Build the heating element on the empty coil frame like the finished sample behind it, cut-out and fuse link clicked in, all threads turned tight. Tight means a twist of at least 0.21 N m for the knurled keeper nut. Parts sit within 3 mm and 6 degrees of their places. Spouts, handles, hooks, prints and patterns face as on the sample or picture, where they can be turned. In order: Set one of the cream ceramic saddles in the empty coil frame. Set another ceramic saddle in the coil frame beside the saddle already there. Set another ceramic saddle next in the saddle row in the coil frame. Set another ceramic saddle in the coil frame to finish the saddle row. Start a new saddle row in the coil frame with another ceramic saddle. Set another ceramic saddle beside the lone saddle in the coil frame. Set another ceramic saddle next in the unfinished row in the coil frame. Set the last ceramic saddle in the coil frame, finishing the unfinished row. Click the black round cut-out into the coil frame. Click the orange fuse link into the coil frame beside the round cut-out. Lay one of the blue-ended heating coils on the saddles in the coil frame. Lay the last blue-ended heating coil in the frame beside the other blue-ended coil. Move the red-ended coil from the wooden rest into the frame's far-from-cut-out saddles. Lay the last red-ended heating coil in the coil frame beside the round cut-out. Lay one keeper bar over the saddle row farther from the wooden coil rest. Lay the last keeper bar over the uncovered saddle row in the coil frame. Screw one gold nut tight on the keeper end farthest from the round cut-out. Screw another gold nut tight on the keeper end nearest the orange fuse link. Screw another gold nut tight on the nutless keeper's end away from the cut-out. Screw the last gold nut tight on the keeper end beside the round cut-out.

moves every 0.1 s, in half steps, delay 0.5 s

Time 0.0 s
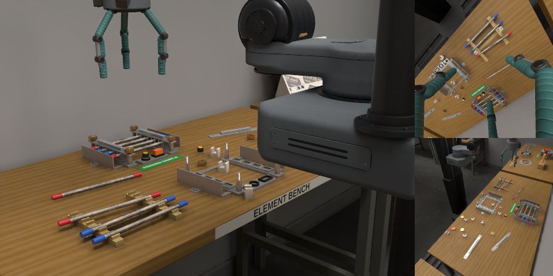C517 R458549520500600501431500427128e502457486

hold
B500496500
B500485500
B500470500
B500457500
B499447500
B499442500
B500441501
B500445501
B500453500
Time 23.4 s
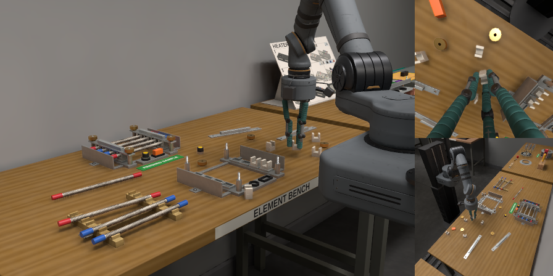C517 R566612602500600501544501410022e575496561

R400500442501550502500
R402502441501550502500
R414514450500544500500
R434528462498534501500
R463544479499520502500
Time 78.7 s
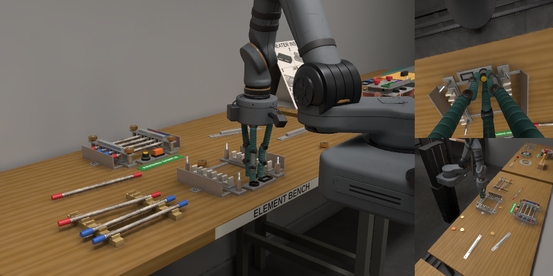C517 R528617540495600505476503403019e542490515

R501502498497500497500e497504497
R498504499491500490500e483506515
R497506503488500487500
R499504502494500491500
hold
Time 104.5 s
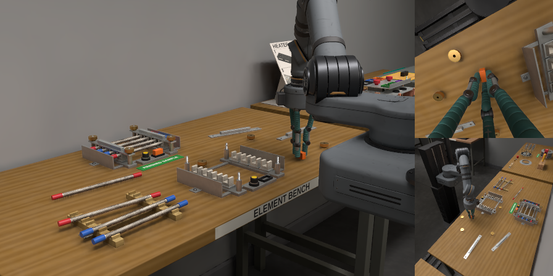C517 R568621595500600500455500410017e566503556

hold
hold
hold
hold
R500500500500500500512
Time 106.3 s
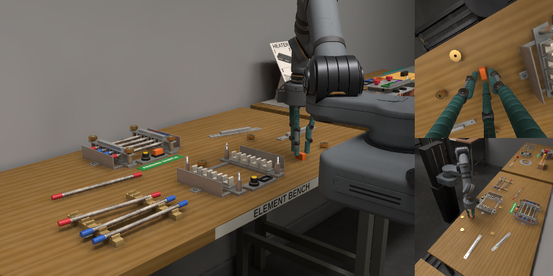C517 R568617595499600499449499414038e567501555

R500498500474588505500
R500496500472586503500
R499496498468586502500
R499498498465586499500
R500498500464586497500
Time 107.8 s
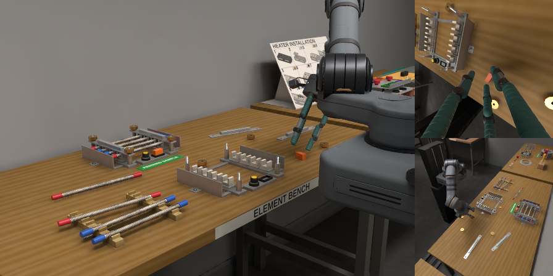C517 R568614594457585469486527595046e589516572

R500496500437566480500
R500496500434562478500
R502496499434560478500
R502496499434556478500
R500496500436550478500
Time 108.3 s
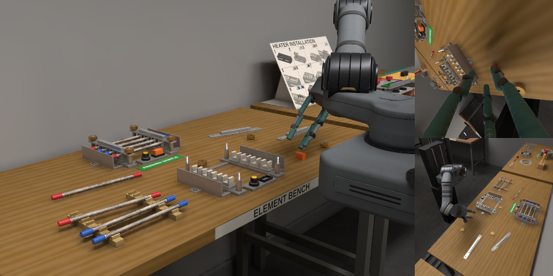C517 R568613594444573461549567556046e597524578

R500498500443542480500
R500498500454532483500
R500504500472520489500
R499510498486510495500
R499508498
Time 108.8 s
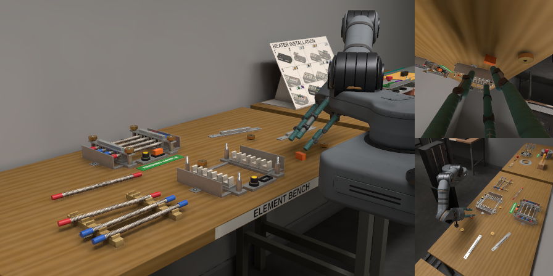C517 R568611594433559455573563475046e603534582

hold
R500500500500500500500
R500500500
hold
hold
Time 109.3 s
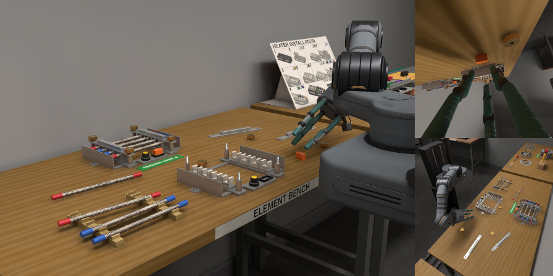C517 R568612594429553453570543443046e605539584

hold
R501520498
R501536498500498500500
R502538499
R500530500
R500516500
R500504500
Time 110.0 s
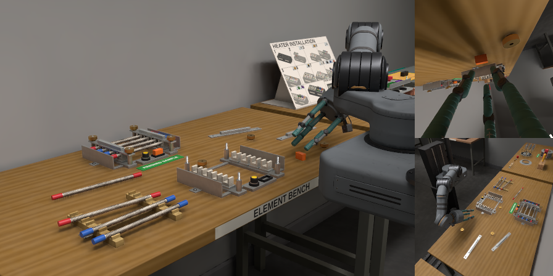C517 R568614594429553453570543443046e606540584

hold
hold
R500500500499500498481
hold
hold
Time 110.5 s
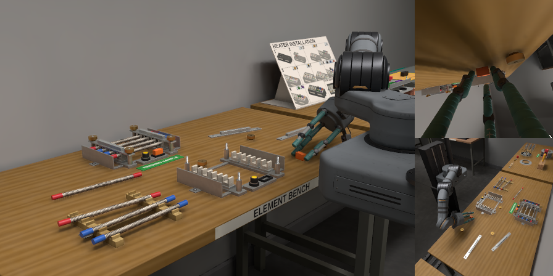C517 R568620593430552452570543444046e606545585

hold
hold
hold
hold
hold
hold
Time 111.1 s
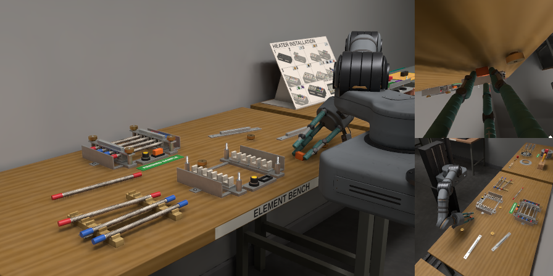C517 R568620594430553452571542443036e606545585

hold
R502486499506498500500e493484489
R501474498516494498500
R499482496533482493500
R498496494549470489500
R500504494554464486500
R500504494556462483500
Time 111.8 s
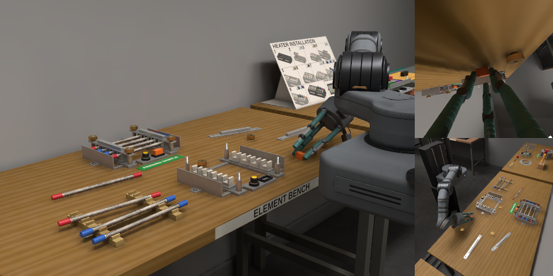C517 R568620594430553452571543444035e605544584

R501504496553458482500
R503504495550456478500
R503504495545454475500
R503502495543452474500
R503502497540450471500
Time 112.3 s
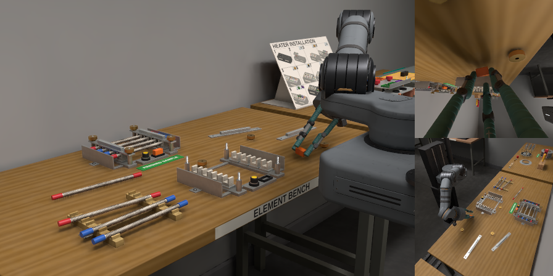C517 R569618592445575464584551480035e592524573

R503504497537450469500
R503504497531454469500
R503504497524460473500
R502510499514474482500
R500518500506490492500
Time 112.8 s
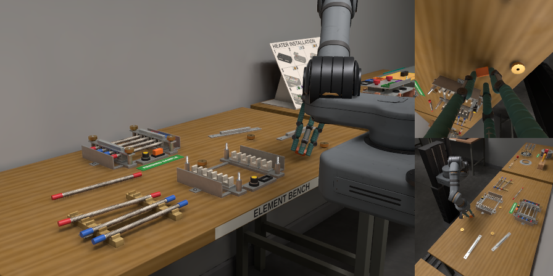C517 R569618591475596486588529538035e575510555

R501514502
hold
hold
hold
R500502500
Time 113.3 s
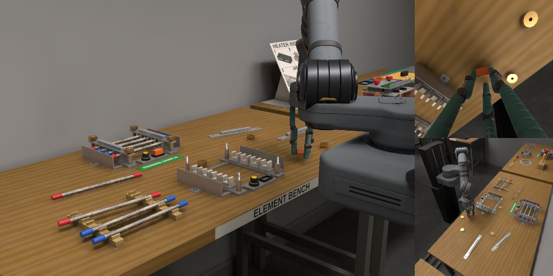C517 R569620590499600503572498569035e565506545

R500506500
R500510500
R500508500
R500500500
hold
hold
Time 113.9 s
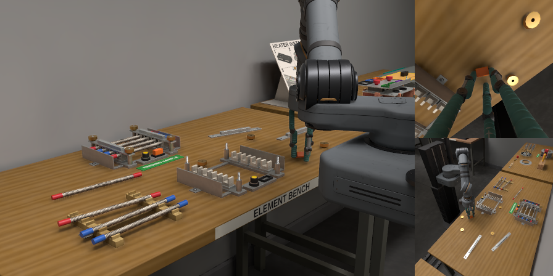C517 R570622591499600504572498569035e565507546

hold
hold
hold
R500500500500500500510
hold
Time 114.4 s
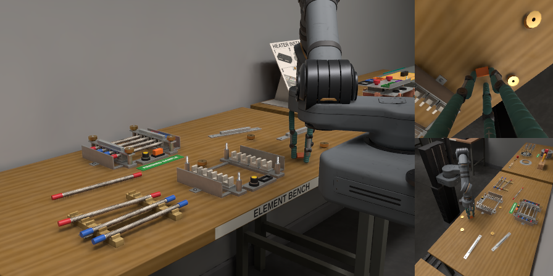C517 R570622591499600504572498569035e565507546

hold
hold
hold
hold
R500480500500498500500
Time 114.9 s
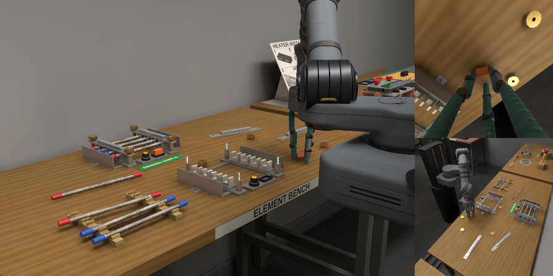C517 R570622591499600504572498569042e565507546

R500462500500490500500
R501468502498458499500
R499484504497426497500
R498494509497410497500
R498498507496406499500
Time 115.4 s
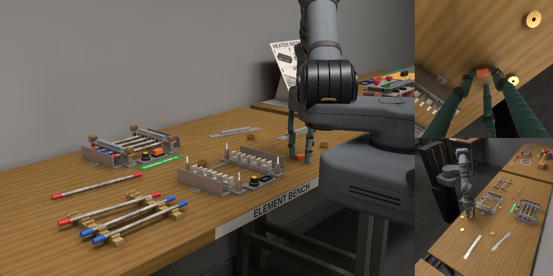C517 R570621591499600504572498570046e565506545

R500498506496404499500
R498500507496404499500
R498500507496404501500
R498498507497404503500
R500498506495404503500
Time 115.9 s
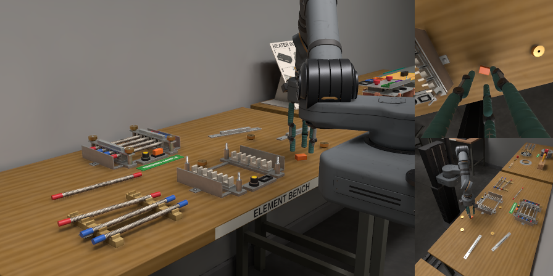C517 R569616592500600501515499599046e565503547

R500498506495404503500
R498498507495404503500
R498498507495404505500
R498498507495404505500
R500498506495404505500
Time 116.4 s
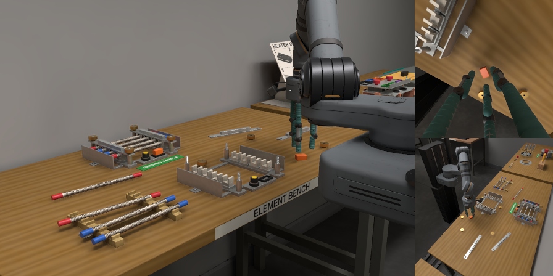C517 R569615594501600497431503572046e565503551

R500498506495406505500
R499498504494412508500
R499500504494426508500
R499500504495442505500
R499506502499462502500
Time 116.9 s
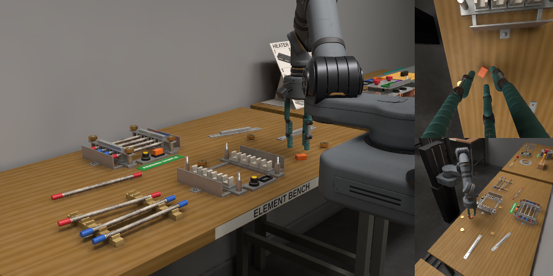C517 R568615595502600493401501489046e566503556

R498510501499482502500
R498508501501494502500
R501502502500498500500
hold
hold
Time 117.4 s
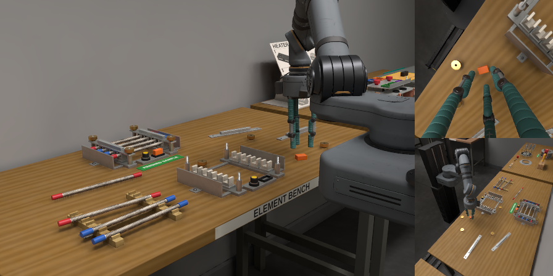C517 R568615597503599490426495433046e567503559

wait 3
R499514502
R499528504500502500500
R499530504
R501522502
hold
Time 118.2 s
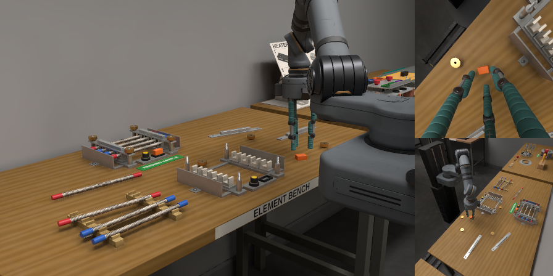C517 R568616597503599490428495431046e567504560

hold
R500500500
hold
R500502500500500500482
R500500500
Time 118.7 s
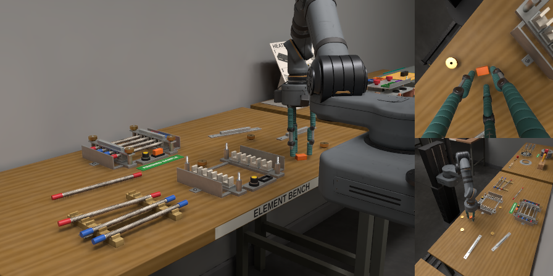C517 R568622597503599489427495431046e567507563

hold
hold
hold
hold
hold
hold
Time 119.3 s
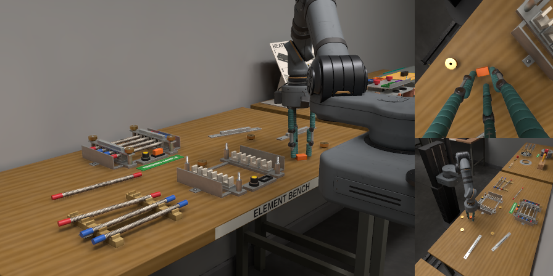C517 R568622597503599490427495431037e567507563

R500478500
R500454500
R500432500
R501424502501504498500e496468464
R502436506506514490500
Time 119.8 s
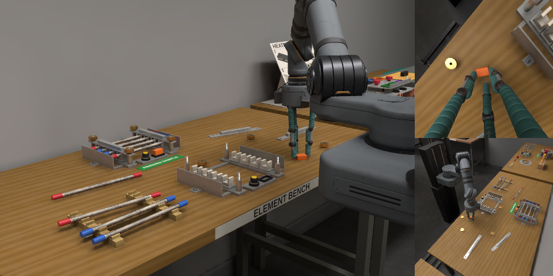C517 R568622597503599490427495431035e567507563

R503454510511524480500
R505474517519536472500
R506488523526544466500
R505496526532548465500
R505498526536550464500
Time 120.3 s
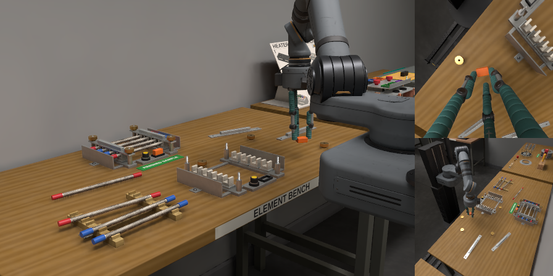C517 R568605598505600492424499435035e566499554

R505498526543548466500
R505498526546546469500
R503496526550544472500
R505496526553542473500
R505496526555540475500
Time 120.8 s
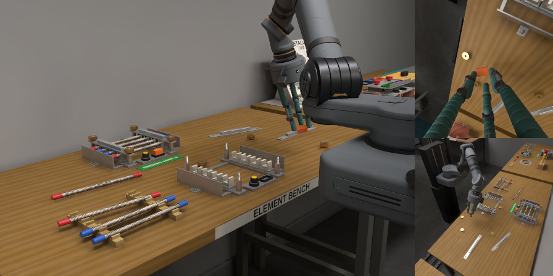C517 R570601604534594509410535474035e553501548

R503496526556536477500
R502502524554530479500
R503512520551524482500
R504534514538516488500
R502554508523510494500e482572509
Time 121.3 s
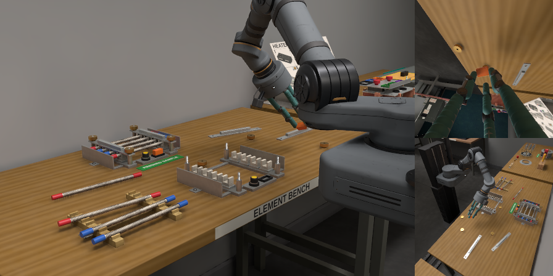C517 R571600611563573527423555532035e540511545

R501566504512504497500e488566509
R500566500
R500552500
R500532500
R499516498
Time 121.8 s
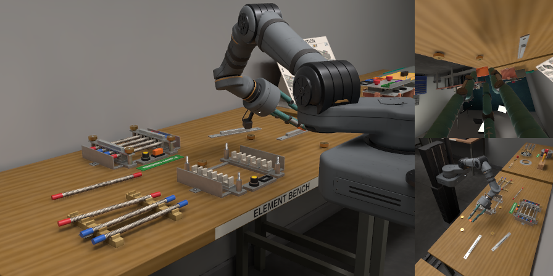C517 R571606615578551537440544566035e531529548

hold
hold
hold
R500502500
R501506502
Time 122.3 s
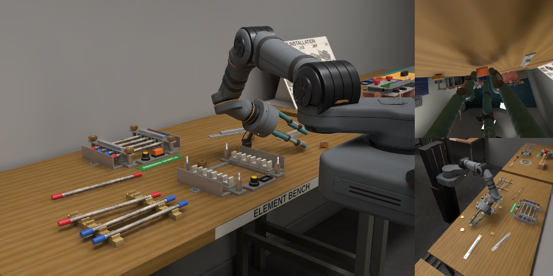C517 R571618615578549538440543567035e529539550

R501508502
R500508500
R500508500
R500510500
R500500500
hold
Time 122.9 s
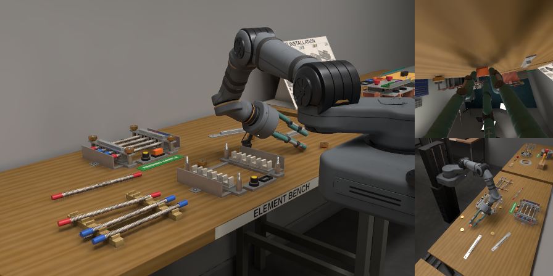C517 R571619615578550538440543567035e529540550

hold
hold
hold
hold
R500500500500500500510
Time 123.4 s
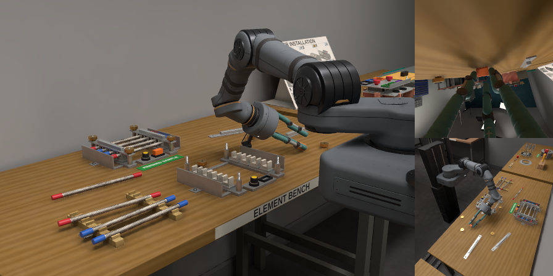C517 R571619616578550538440543567035e529539550

hold
hold
hold
hold
hold
R500476500500500500487
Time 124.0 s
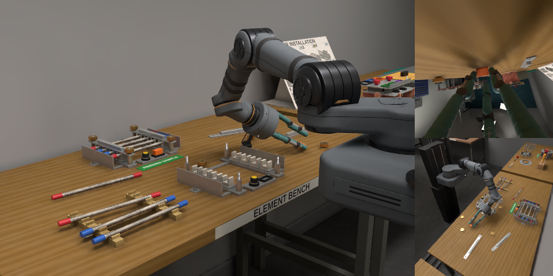C517 R571619615578550538440543567042e529539550

R500448500498498501500
R500432500488494503500
R500432500476488504500
R502458501459478509500
R502488501446468514500
R502502501441460518500
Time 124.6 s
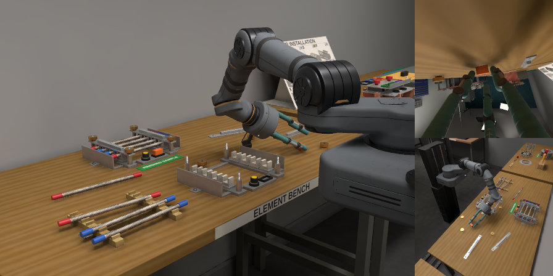C517 R571616616578550538440543567042e530535549

R499504502441454518500
R499506502444450521500
R499506502447448525500
R501504502451446526500
R501504502456442528500
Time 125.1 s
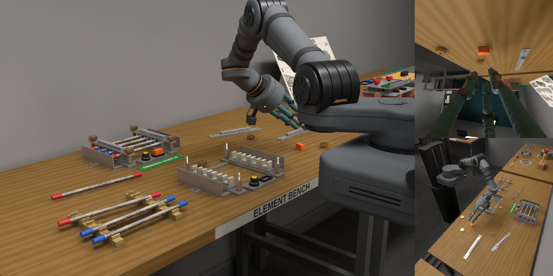C517 R572605615566568533425555535033e539515548

R499504502461440531500
R498504501465438532500
R498506501469440533500
R499510502476444533500
R498526501484460525500
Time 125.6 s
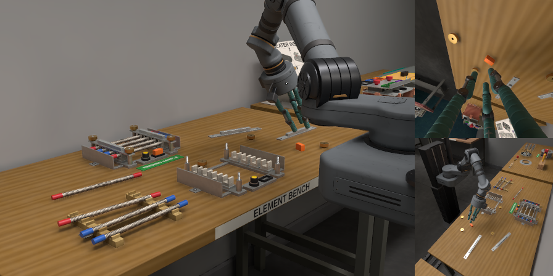C517 R571605616537591518414541469033e555505555

R498542501492478515500
R498544499
R498534499499498502500
R500518500
hold
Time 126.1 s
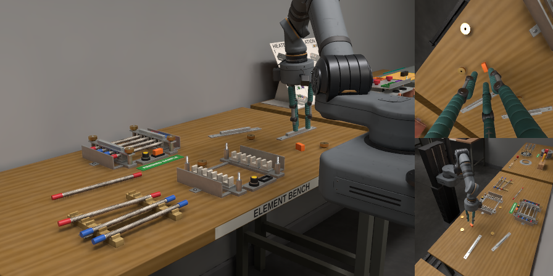C517 R571607617504600503439505421033e571504564

hold
hold
hold
R504516501500502500500
R507530502
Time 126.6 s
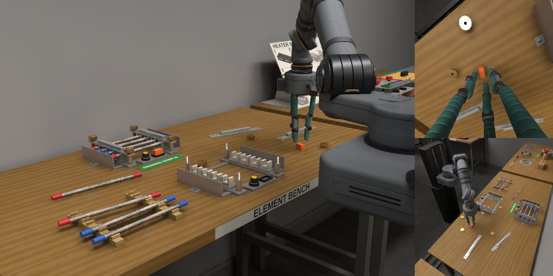C517 R571615616500600500444500417033e572508568

R505532503
R502524501
R500514500
hold
hold
hold
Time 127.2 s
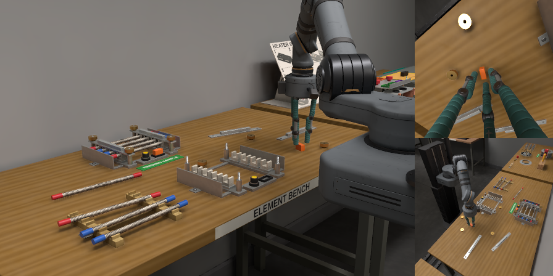C517 R572620617500600500443500418033e573510570

R499500498500500500468
hold
R500500500
hold
hold
